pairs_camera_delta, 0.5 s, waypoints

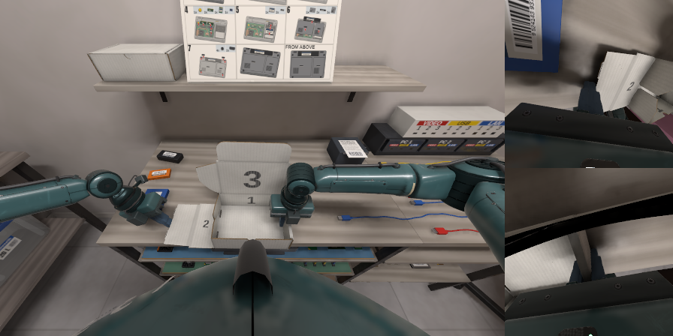R 102 172 531, -4 70 71, 100 3 2, 9. L -262 172 529, 42 65 63, 91 -30 -30, 0. Base. Head 0 45. Camera 1313, 0 -71 -71

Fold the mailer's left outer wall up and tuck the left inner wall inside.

R: position x=+1 y=+2 z=+1 rotation rx=-0.5 ry=+0.3 rz=-0.1 grip=-9 | L: position x=+16 y=-27 z=-26 rotation rx=-0.1 ry=+2.4 rz=-2.4 grip=+1 | base forward=+0 left=+0 turn_left=+0.0 | head pan=+0.1 tilt=+0.0
